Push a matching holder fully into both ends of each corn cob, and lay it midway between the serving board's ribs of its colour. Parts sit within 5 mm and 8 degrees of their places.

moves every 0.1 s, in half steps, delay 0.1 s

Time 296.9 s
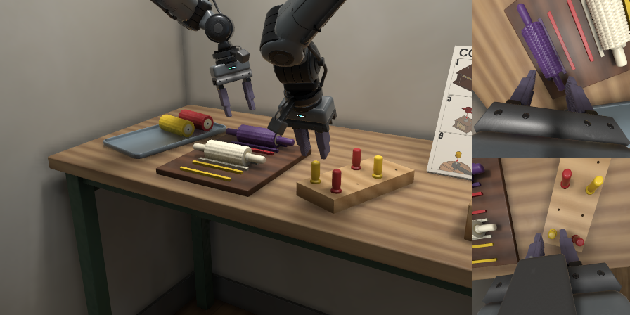C520 R535590494523591536584500446031e545482414 L494590576515598492401515498054e431487538

L444504539528594510500e457460566
L444504539526594514500
L446504538523596516500
L444504539518596520500
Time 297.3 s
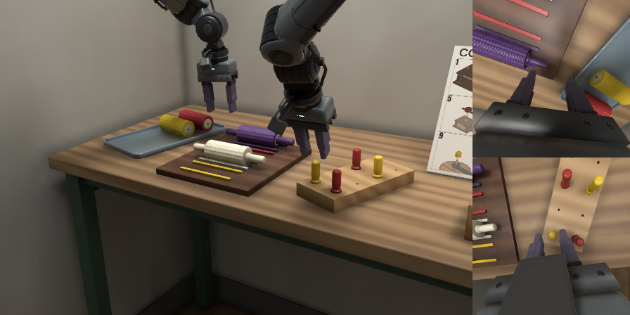C520 R534590494523591536584500446031e545482414 L483591584504600503420502560054e423478551

L442502540515594523500
L444502539512594526500
L446502538509594528500
L446502538506594532500
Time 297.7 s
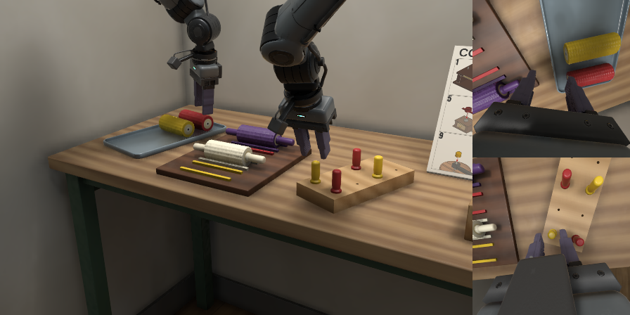C520 R534590494523590536584500446031e545482414 L469591594489598516491483598054e421471562

L446502538503594534500
L444506539498592537500
L446510538496586538500
L458514530495572532500
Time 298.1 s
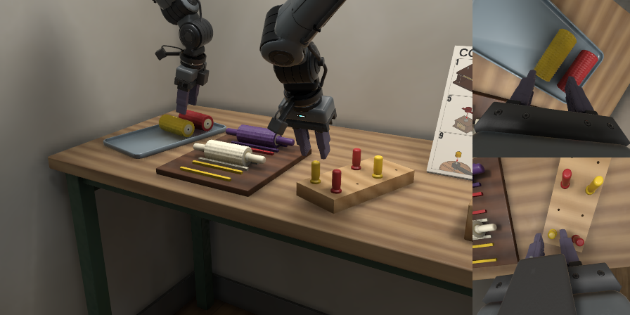C520 R534590494523590536584500446031e545482414 L457593602476593527559492581054e423467570

L466518522495554525500
L482514512498530516500
L495508503
hold
